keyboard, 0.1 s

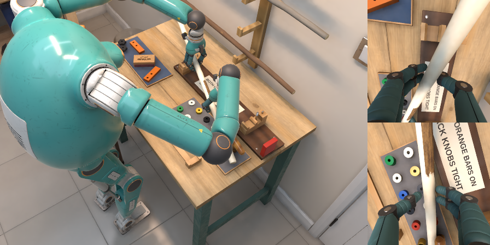R 118 1030 842, -15 98 16, 95 9 31, 28, tips 0 -23 145, 12 22 147, -12 22 147. L 47 997 1057, 2 100 2, 80 -3 60, 9, tips 0 14 146, 12 -11 146, -12 -14 147. Base. Camera 1849, 0 80 60, 100 0 0

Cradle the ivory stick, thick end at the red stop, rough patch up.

L> x3
